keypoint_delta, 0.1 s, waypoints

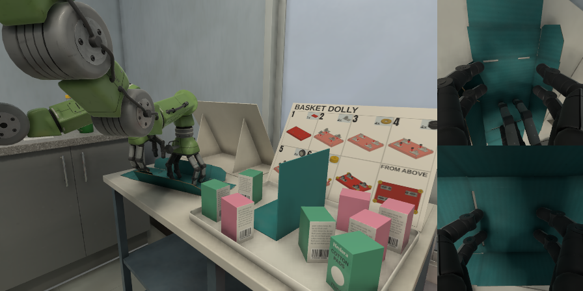R -114 303 808, 0 100 1, -87 0 49, 73, tips 18 -44 146, 18 44 147, -18 44 146, -18 -44 147. L -246 256 863, 16 94 30, 47 -34 82, 72, tips 18 44 147, 18 -44 147, -18 -43 146, -18 44 147. Base. Camera 320, 0 23 97, 100 1 0

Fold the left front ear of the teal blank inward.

R499507498498499500505501495t500500500i500497501m500500500r500499501 L500500500498504495503499501t500500500i500500500m500500500r500499500 B499501500
